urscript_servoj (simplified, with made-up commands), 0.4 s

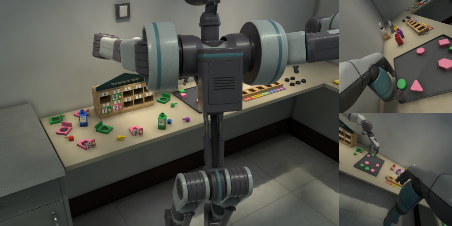R joints 81 122 -69 135 98 -41 1, 386 -513 326, -1 0 -100, 97 23 -1, 119, tips 21 -14 152, 30 130 154, 6 130 155. L joints 98 24 -101 79 84 -36 -2, 791 -65 66, -1 0 -100, -53 85 1, 30, tips 21 -23 154, 22 -93 155, 9 -54 93. Torso joints 508. Camera -1004 349 897, 85 -16 -49, -18 -98 2
right: servoj([1.4153, 2.1380, -1.1970, 2.3548, 1.7092, -0.7201, 0.0240])
right: rq_move(0)
right: set_thumb([0.021, -0.014, 0.152])
right: set_index([0.030, 0.130, 0.154])
right: set_middle([0.006, 0.130, 0.155])
left: servoj([1.7065, 0.4216, -1.7605, 1.3740, 1.4684, -0.6356, -0.0353])
left: rq_move(190)
left: set_thumb([0.021, -0.023, 0.154])
left: set_index([0.022, -0.093, 0.155])
left: set_middle([0.009, -0.054, 0.093])
set_torso([0.508])

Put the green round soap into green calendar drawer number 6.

left: servoj([1.7000, 0.4191, -1.7630, 1.3734, 1.4559, -0.6281, -0.0278])
left: set_thumb([0.021, -0.022, 0.153])
left: set_index([0.021, -0.092, 0.154])
left: set_middle([0.008, -0.054, 0.093])
